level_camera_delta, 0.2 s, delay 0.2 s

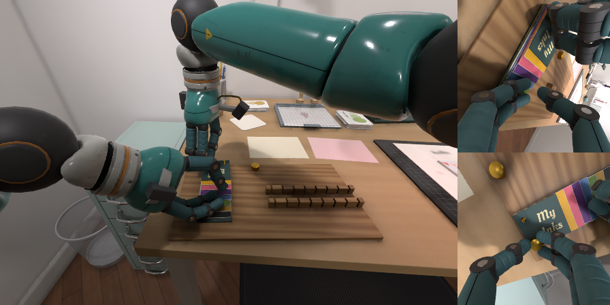R -44 240 330, 0 100 1, -37 1 -93, 7, tips 0 -12 145, 12 12 147, -12 12 147. L -22 243 230, 65 64 40, 49 -76 43, 8, tips 0 13 145, 12 -11 147, -12 -12 147. Base. Head -1 35. Camera 286, 0 57 82, 100 0 0

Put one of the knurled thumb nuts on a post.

R501500498500602500493t500511495i500492497m500492497 L499503500500500500505t500500500i500490502m500499500 B500500500
